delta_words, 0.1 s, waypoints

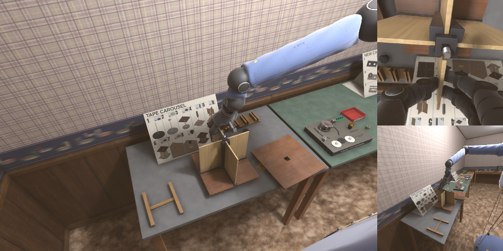R 84 770 784, -19 91 37, -93 -5 -36, 0, tips 0 -12 176, 15 10 177, -15 10 178. Base. Camera 1017, -5 68 73, 100 8 0

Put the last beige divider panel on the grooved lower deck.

R down 8 near 2 tipaway 1t500527485i500477488m500477488 B500500500
